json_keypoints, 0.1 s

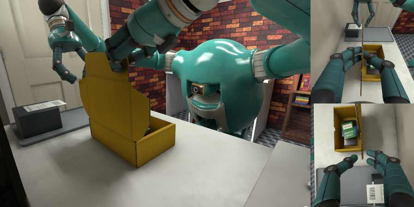R 645 -140 185, 0 49 -87, 100 -1 0, 20, tips 0 -19 145, 12 18 147, -12 18 146. L 645 80 232, 1 -86 -50, -100 1 -4, 0, tips 0 7 145, 12 -7 146, -12 -7 146. Base. Camera 851 371 252, -69 -66 -30, -69 72 -2
{"right": {"points": [645.0, -198.8, 289.0, 625.4, -139.6, 184.6, 665.3, -140.0, 184.5], "thumb": [0.0, -19.2, 145.3], "index": [11.5, 18.1, 146.6], "middle": [-11.5, 17.6, 146.4]}, "left": {"points": [643.1, 183.5, 292.4, 634.6, 80.0, 231.4, 654.6, 79.8, 232.3], "thumb": [0.0, 7.0, 144.6], "index": [11.5, -7.1, 145.9], "middle": [-11.5, -6.9, 145.8]}, "base": [0.0, 0.0, 0.000]}

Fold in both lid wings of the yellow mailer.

{"right": {"points": [644.6, -198.9, 289.0, 624.9, -139.7, 184.5, 665.0, -140.1, 184.4], "thumb": [0.0, -19.3, 145.3], "index": [11.5, 18.2, 147.1], "middle": [-11.5, 17.6, 146.9]}, "left": {"points": [613.0, 184.7, 285.2, 623.1, 81.2, 224.5, 641.9, 81.0, 231.3], "thumb": [0.0, -15.5, 130.7], "index": [11.5, 10.5, 136.8], "middle": [-11.5, 10.3, 136.9]}}
